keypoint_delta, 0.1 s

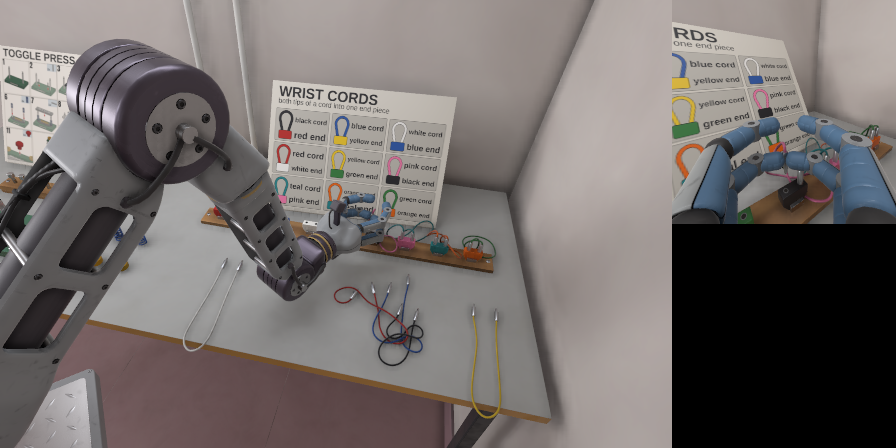R 99 521 624, 68 1 74, 74 0 -68, 19, tips 18 -12 141, 18 23 146, -18 9 131, -18 -8 131. Camera 622, 2 67 74, 100 -3 0

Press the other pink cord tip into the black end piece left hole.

R500500500497501503503501497t499500500i500500500m500470474r500530473
